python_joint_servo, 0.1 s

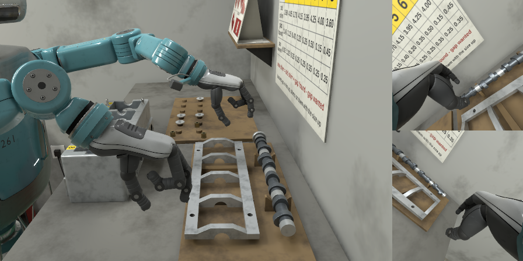R joints 111 64 -85 100 70 -61 35, 628 -327 150, 18 2 -98, 98 11 18, 28, tips 15 17 124, 15 76 125, 6 44 74. L joints 113 11 -96 70 48 -70 77, 730 54 141, 31 3 -95, -94 -13 -31, 28, tips 16 -17 124, 15 -76 125, 7 -44 74. Torso joints 203. Base. Camera 744 -743 430, -14 92 -38, 99 13 -4
right.servo_j([1.941, 1.111, -1.486, 1.747, 1.222, -1.063, 0.612])
right.gripper.move(0.028)
right.move_thumb(0.015, 0.017, 0.124)
right.move_index(0.015, 0.076, 0.125)
right.move_middle(0.006, 0.044, 0.074)
left.servo_j([1.974, 0.193, -1.679, 1.216, 0.836, -1.219, 1.338])
left.gripper.move(0.028)
left.move_thumb(0.016, -0.017, 0.124)
left.move_index(0.015, -0.076, 0.125)
left.move_middle(0.007, -0.044, 0.074)
torso.move(0.203)
base.move(0.000, 0.000, 0.000)

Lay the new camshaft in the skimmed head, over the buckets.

right.servo_j([1.892, 0.986, -1.510, 1.657, 1.091, -0.969, 0.712])
left.servo_j([1.937, 0.216, -1.699, 1.211, 0.770, -1.152, 1.350])
